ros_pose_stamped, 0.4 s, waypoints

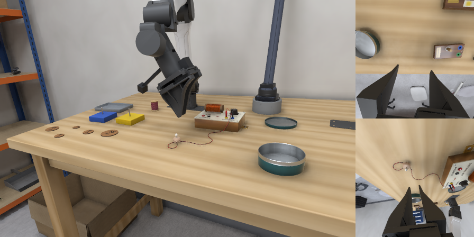R 365 -138 904, -5 48 -88, -99 -12 0, 20. L 399 297 932, -1 -1 -100, 8 100 -1, 75. Camera 846 196 1077, -77 -55 -31, -56 82 -7
right_pose: {position: {x: 0.3651, y: -0.1381, z: 0.9037}, orientation: {x: -0.724, y: 0.644, z: 0.184, w: 0.166}}
right_gripper: {position: 0.0204}
left_pose: {position: {x: 0.3985, y: 0.2968, z: 0.9319}, orientation: {x: -0.041, y: -0.999, z: 0.003, w: 0.006}}
left_gripper: {position: 0.0750}

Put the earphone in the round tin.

right_pose: {position: {x: 0.3839, y: -0.1496, z: 0.8767}, orientation: {x: -0.721, y: 0.642, z: 0.194, w: 0.174}}
left_pose: {position: {x: 0.3986, y: 0.2966, z: 0.9319}, orientation: {x: -0.041, y: -0.999, z: 0.003, w: 0.006}}
